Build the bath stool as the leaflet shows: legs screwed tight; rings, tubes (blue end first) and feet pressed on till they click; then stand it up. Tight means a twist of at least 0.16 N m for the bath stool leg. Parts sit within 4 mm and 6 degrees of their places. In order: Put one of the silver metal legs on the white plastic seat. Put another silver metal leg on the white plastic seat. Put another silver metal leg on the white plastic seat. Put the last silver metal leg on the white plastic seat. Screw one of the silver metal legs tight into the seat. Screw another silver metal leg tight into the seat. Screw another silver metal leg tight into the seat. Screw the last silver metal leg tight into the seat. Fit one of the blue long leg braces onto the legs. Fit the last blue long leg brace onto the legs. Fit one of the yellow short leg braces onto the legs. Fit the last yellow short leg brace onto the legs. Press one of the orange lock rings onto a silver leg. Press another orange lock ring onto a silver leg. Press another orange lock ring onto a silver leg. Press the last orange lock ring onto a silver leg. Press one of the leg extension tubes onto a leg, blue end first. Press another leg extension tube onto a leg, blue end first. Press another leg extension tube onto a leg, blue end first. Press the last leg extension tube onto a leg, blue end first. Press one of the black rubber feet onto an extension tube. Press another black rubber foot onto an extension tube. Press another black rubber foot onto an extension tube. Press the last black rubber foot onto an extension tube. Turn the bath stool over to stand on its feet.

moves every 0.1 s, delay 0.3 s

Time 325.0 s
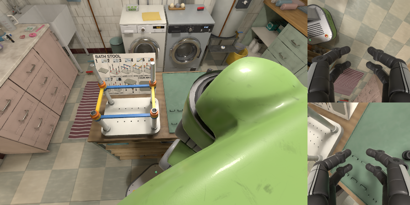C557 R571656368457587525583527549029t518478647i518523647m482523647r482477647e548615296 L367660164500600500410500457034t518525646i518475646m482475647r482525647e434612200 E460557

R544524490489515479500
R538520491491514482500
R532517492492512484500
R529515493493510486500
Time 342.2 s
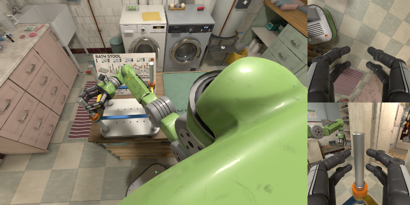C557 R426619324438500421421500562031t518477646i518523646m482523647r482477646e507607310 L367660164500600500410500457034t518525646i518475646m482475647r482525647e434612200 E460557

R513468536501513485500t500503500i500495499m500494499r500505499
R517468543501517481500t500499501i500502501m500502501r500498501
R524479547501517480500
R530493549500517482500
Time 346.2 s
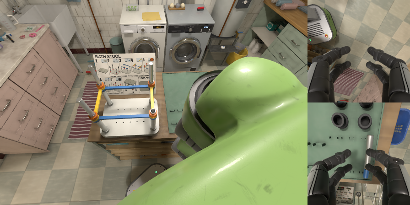C557 R612674362496600501599504510030t518477647i518523647m482522647r482477647e560610306 L367659164500600500410500457034t518525646i518475646m482475647r482525647e433612199 E460557

hold
hold
Re501524502
R499500500
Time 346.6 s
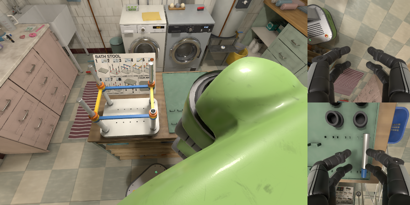C557 R613674362497600502600503509030t518477647i518523647m482522647r482477647e561610306 L367659164500600500410500457034t518525646i518475646m482475647r482525647e434612199 E460557

Re501524502
Re501524502
R500499500
hold
R505501498499501499500
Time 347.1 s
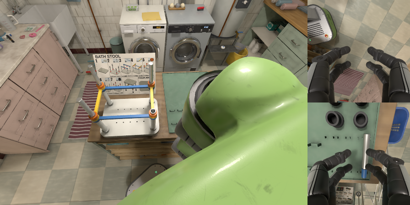C557 R613674362497600502600503509030t518477647i518523647m482522647r482477647e561610306 L367659164500600500410500457034t518525646i518475646m482475647r482525647e433612199 E460557

R514505493498503497500
R515505492499504497500
R508503496
hold
hold
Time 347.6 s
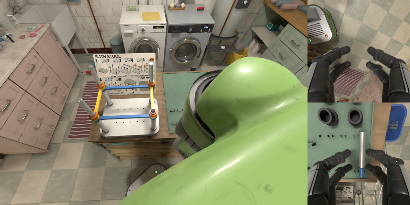C557 R617676361500600500600500506030t518477647i518523647m482522647r482477647e562610307 L367659164500600500410500457034t518525646i518475646m482475647r482525647e433612199 E460557

hold
hold
R500512499
R500525499
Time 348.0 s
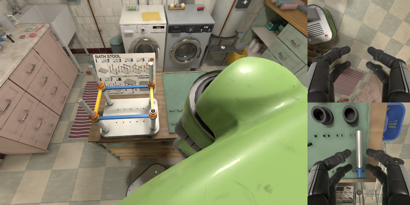C557 R618676360500600500600500505030t518477647i518523647m482522647r482477647e562611307 L367659164500600500410500457034t518525646i518475646m482475647r482525647e433612199 E460557

R500529499500500501500
R500527499
R500524499
R499521498
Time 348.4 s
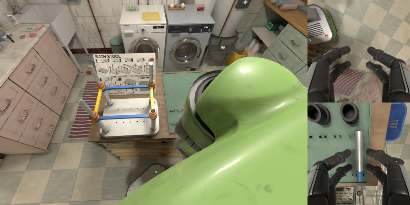C557 R618683360500600500600500505030t518477647i518523647m482522647r482477647e563613307 L367659164500600500410500457034t518525646i518475646m482475647r482525647e433612200 E460557

R499511499
hold
hold
Rt500503500i500497500m500497500r500503500
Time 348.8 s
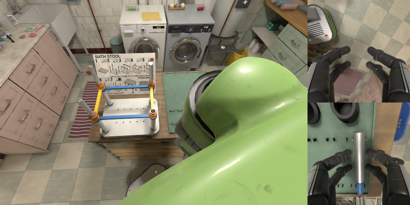C557 R618693360499600500600501505030t518477647i518523647m482522647r482477647e563616307 L367659164500600500410500457034t518525646i518475646m482475647r482525647e433612199 E460557

R500500500t500505500i500495500m500495500r500505500
Ri500495500
Rt500505500i500495500m500495500r500505500
Rt500502500i500495499m500496499r500504499
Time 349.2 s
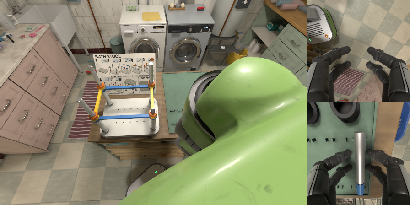C557 R618694360500600500600500505027t518479647i518522647m482521647r482478647e563616307 L367659164500600500410500457034t518525646i518475646m482475647r482525647e433612200 E460557

Rt500511495i500483493m500483493r500516493
Rt500518491i500472486m500472486r500527487
Rt500519491i500471485m500471485r500527486
Rt500519491i500469484m500469484r500528486
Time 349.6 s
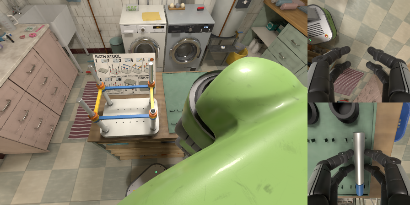C557 R618694360500600500600500505019t518483647i518518647m482518647r482483646e563616307 L367659164500600500410500457034t518525646i518475646m482475647r482525647e433612200 E460557

Rt501520490i500468483m500468483r500529484
Rm500467483r500530484
Rm500468483
Rt500520490
R499496499
R499482500
R498466501501500500500
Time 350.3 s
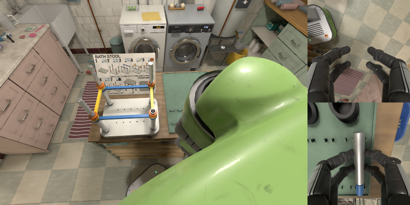C557 R618694360500600500600500505015t519486645i518517646m482517646r482485645e563616307 L367659164500600500410500457034t518525646i518475646m482475647r482525647e433612199 E460557

R493455503505498502500
R487451506508497504500
R483452509510496505500
R480458512511495506500
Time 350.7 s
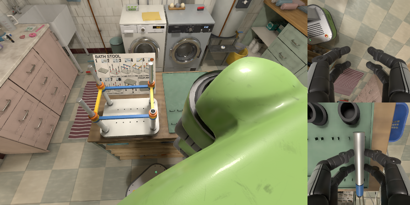C557 R617684360500600502600500506015t518486645i518517646m482517646r482485645e562614306 L367659164500600500410500457034t518525646i518475646m482475647r482525647e433612199 E460557

R479463513511494507500
R477466514511494507500
R471464517512493508500e493493495
R465461521513492509500e493496496
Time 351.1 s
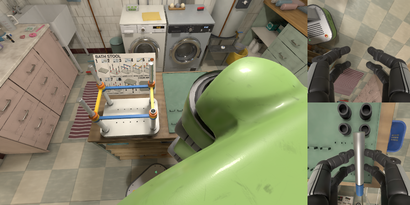C557 R609665366492598517599505513015t518486645i518517646m482517646r482485645e559609302 L367659164500600500410500457034t518525646i518475646m482475647r482525647e434612200 E460557

R462459522514491509500
R461459521514490510500
R460459521514490511500
R459459521513490511500
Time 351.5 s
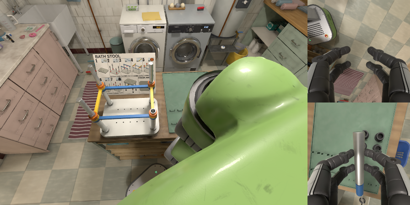C557 R595648374479592534596512525015t518486645i518517646m482517646r482485645e555606300 L367659164500600500410500457034t518525646i518475646m482475647r482525647e433612200 E460557

R458460520513489511500
R457460519512488511500
R458459518512487511500
R458459517512487511500
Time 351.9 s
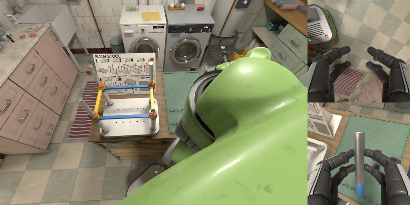C557 R575628385459578547588519544015t518486645i518517646m482517646r482485645e551600299 L367659164500600500410500457034t518525646i518475646m482475647r482525647e434612200 E460557

R457459516511487511500
R456459514511486511500
R456458511511486511500
R456457509510486511500
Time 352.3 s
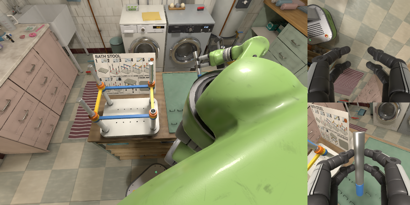C557 R556611392439562549574523563015t518486645i518517646m482517646r482485645e551597303 L367659164500600500410500457034t518525646i518475646m482475647r482525647e433612199 E460557

R456457506510485511500
R456457503509485511500
R456457499508485511500
R456457496508485510500
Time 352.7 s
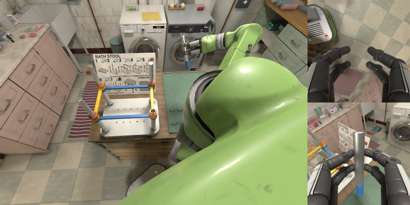C557 R536592396421544542555522580015t518486645i518517646m482517646r482485645e549593308 L367659164500600500410500457034t518525646i518475646m482475647r482525647e434612199 E460557

R457458492508486510500
R457458488507486509500
R457459483507485509500
R458460480507486508500
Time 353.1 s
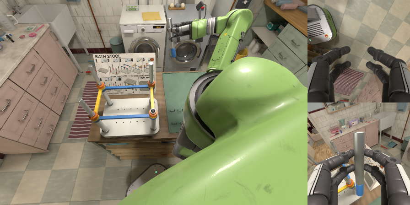C557 R516573395408528528533518593015t518486645i518517646m482517646r482485645e546588313 L367659164500600500410500457034t518525646i518475646m482475647r482525647e434612199 E460557

R459461478506486508500
R459461476505486508500
R460462474505486507500
R461463473505486507500i501467482r501529484
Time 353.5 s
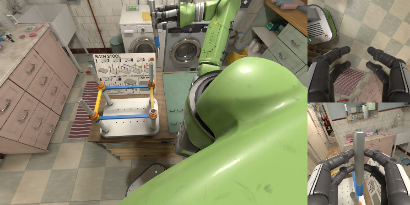C557 R499558388402516512514512598015t518486645i518517646m482517646r482485645e543586316 L367659164500600500410500457034t518525646i518475646m482475647r482525647e434612199 E460557

R463465473505487507500
R467469474504488506500
R474475478503491505500
R482482484502493504500
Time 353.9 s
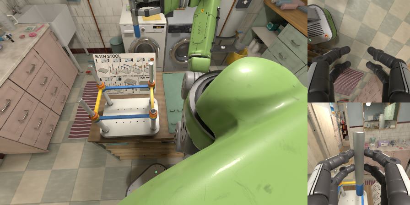C557 R479539375401505489489504599015t518486645i518517646m482517646r482485645e535582320 L367659164500600500410500457034t518525646i518475646m482475647r482525647e434612199 E460557

R492491491
hold
hold
hold
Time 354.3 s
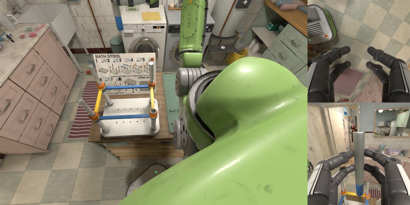C557 R471532368402501479479500598015t518486645i518517646m482517646r482485645e531580321 L367659164500600500410500457034t518525646i518475646m482475647r482525647e434612199 E460557

R501499499
R501499498
hold
hold
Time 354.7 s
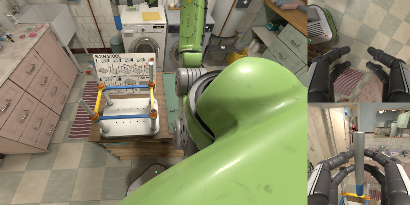C557 R471531368402500479479500598015t518486645i518517646m482517646r482485645e531580321 L367659164500600500410500457034t518525646i518475646m482475647r482525647e434612199 E460557

hold
R502499499 B497500496
B489500484
B478501467
Ri501467482m501468482r501529485 B468502452
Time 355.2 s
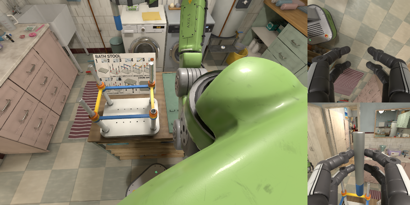C557 R471531368402500479479500598015t518486645i518517646m482517646r482485645e531580321 L367659164500600500410500457034t518525646i518475646m482475647r482525647e434612199 E460557

B461503441
B457504435
B456504435
B460503440
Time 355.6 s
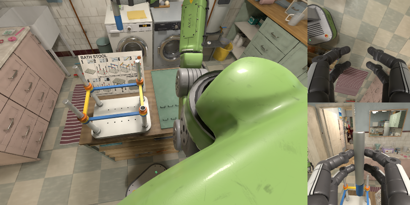C557 R472532367402501479479500598015t518486645i518517646m482516646r482485645e529579321 L368659163500600499410500457034t518525646i518475646m482475647r482525647e435612197 E460557

B467502450
B477502464
B488501481
hold
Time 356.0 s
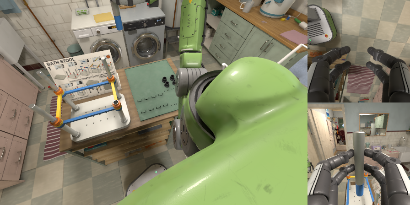C557 R471531368402500479479500598015t518486645i518517646m482516646r482485645e526580324 L366659164500600500410500457034t518525646i518475646m482475647r482525647e431612200 E460557

hold
hold
hold
R504498496501500500500
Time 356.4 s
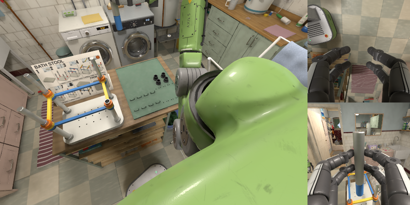C557 R471531368402500479479500598015t518486645i518517646m482516646r482485645e530580322 L367659164500600500410500457034t518525646i518475646m482475647r482525647e433612200 E460557

hold
Ri501467482m501468483r501529485
hold
hold
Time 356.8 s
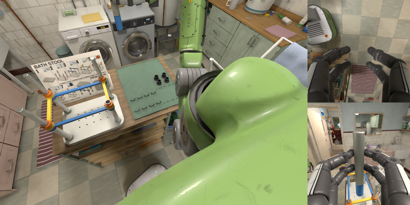C557 R471531367402501479479500598015t518486645i518517646m482516646r482485645e531579321 L367659164500600500410500457034t518525646i518475646m482475647r482525647e434612199 E460557

R499502501
R494514501500498500500
R488527501500496500500i501467482m501468483r501529485
R483539501500495500500i501467482m501468483r501529485
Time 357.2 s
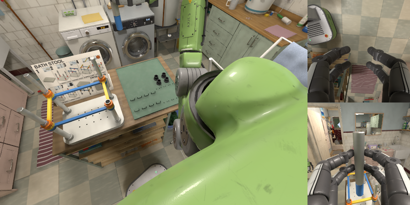C557 R471532368402501479479499598015t518486645i518517646m482516646r482485645e531580321 L367659164500600500410500457034t518525646i518475646m482475647r482525647e434612199 E460557

R479545501500494500500i501467482m501468483r501529485
R480541499500494500500i501467482m501468483r501529485
R484534495501495500500i501467482m501468483r501529485
R485534488501495500500i501467482m501468483r501529485
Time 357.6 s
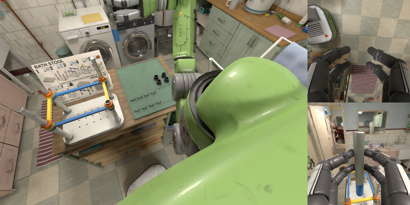C557 R464545369404501473473500596015t518486645i518517646m482516646r482485645e528584321 L367659164500600500410500457034t518525646i518475646m482475647r482525647e434612199 E460557

R484538481500494500500i501467482m501468483r501529485
R482542473500493500500i501467482m501468483r501529485
R481545467500492500500t499520490i501467482m501468483r501529485
R480546465500492500500i501467482m501468483r501529485
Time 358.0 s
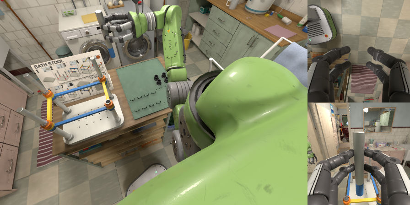C557 R456564364407500464464499593015t518486645i518517646m482516646r482485645e524594316 L367659164500600500410500457034t518525646i518475646m482475647r482525647e434612199 E460557

R481546466501492500500i501467482m501468483r501529485
R484544470501492500500t500520490i501467482m501468483r501529485
R488540476500493499500i501467482m501468483r501529485
R493534484500494499500i501467482m501468483r501529485
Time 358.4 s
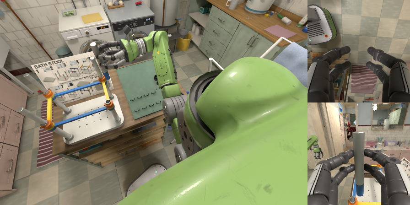C557 R448581351410500455455499590015t517485645i518517646m482516646r482485645e522602309 L367659164500600500410500457034t518525646i518475646m482475647r482525647e434612200 E460557

R497529491500496500500i501467482m501468483r501529485
R499526495500498500500i501467482m501468483r501529485
R500523498i501467482m501468483r501529485
R501513499i501467482m501468483r501529485
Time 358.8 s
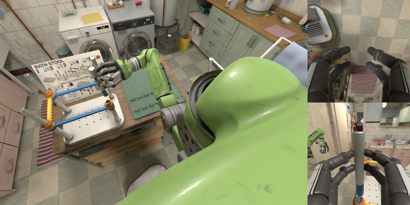C557 R443598342415501447447499585015t518485645i518517646m482516646r482485645e520609303 L367659164500600500410500457034t518525646i518475646m482475647r482525647e434612200 E460557

Ri501467482m501468483r501529485
Ri501467482m501468483r501529485
R502499500i501467482m501468483r501529485
Ri501467482m501468483r501529485
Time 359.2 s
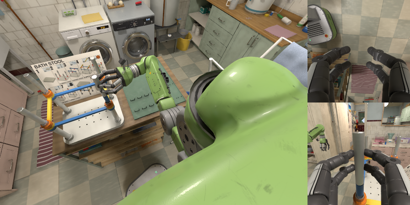C557 R442606341416501446446499584015t518485645i518517646m482516646r482485645e520612302 L367659164500600500410500457034t518525646i518475646m482475647r482525647e434612199 E460557

R501501500
R501503500499500500500
R501504500
R501503500
R501504499
R501505499
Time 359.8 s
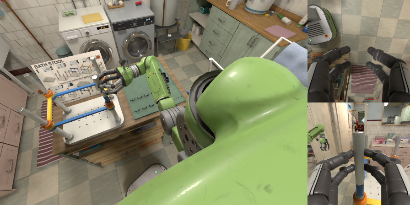C557 R442607341416501446446500584015t518485645i518517646m482516646r482485645e520612302 L367659164500600500410500457034t518525646i518475646m482475647r482525647e434612199 E460557

R501505500
R502504500
R502502500
hold
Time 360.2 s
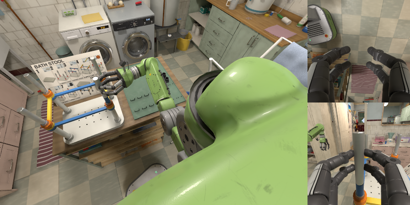C557 R442609341416500446446500584015t518485645i518517646m482516646r482485645e520613302 L367659164500600500410500457034t518525646i518475646m482475647r482525647e434612199 E460557

hold
hold
hold
R502500500
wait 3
R502511500
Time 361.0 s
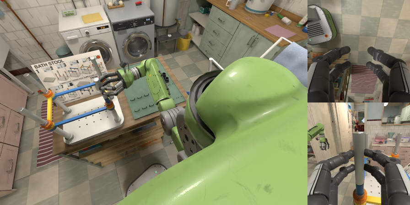C557 R442610342416500446446500584015t518485645i518517646m482516646r482485645e520613302 L367659164500600500410500457034t518525646i518475646m482475647r482525647e434612200 E460557

R502523500
R502525500
R502522500
R502519500
R502518499
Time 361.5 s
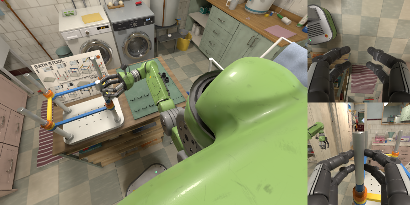C557 R442617342416500446446500584015t518485645i518517646m482516646r482485645e520615303 L367659164500600500410500457034t518525646i518475646m482475647r482525647e434612200 E460557

R502518500t500520490i500468483r500530484
R502517501
R502511501
R502504501
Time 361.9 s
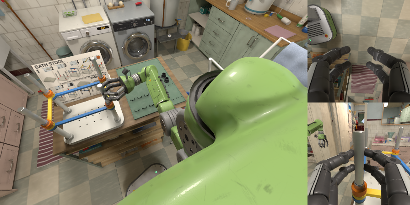C557 R442620343415499447447498585015t518486645i518517646m482516646r482485645e520616304 L367660164500600500410500457034t518525646i518475646m482475647r482525647e434612201 E460557

R502499501
R502495501
R503494500
hold
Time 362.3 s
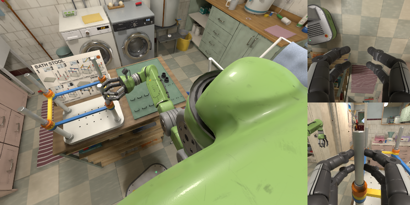C557 R442620342415500447447499585015t519485645i518517646m482516646r482485645e520616303 L367660164500600500410500457034t518525646i518475646m482475647r482525647e434612200 E460557

hold
R503500500
R503504500t500516493i500476489m500475489r500523489
R503505500t500505498i500491497m500491497r500508497
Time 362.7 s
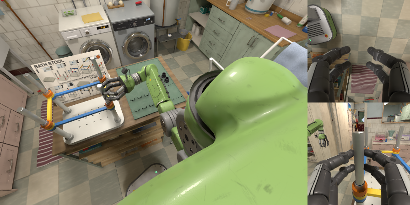C557 R442619341416501446446500584015t518485645i518516646m482516646r482485645e521616302 L367659164500600500410500457034t518525646i518475646m482475647r482525647e434612199 E460557

R502505501t500499500i500501500m500501500r500499500
Rt500498500
Rt500498500i500501500m500501500r500499500
Rt500498500i500501500m500502500r500498500
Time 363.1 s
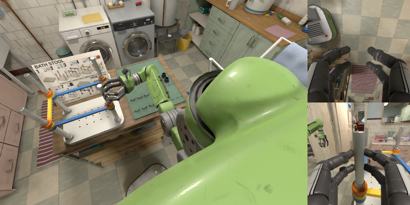C557 R442620342415500447447499585016t518485645i518517646m482517646r482485645e520616303 L367660164500600500410500457034t518525646i518475646m482475647r482525647e434612200 E460557

Rt500497500i500503500m500503500r500497500
hold
Rr500498500
Rt500498500i500502500m500502500r500497500
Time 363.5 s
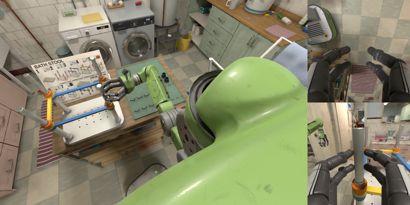C557 R442621342416500446446500584021t518482646i518519646m482519646r482482646e520616302 L367659164500600500410500457034t518525646i518475646m482475647r482525647e434612199 E460557

hold
Rt500498500
R501498499t500498501i500501500m500501500r500498501
R502497499
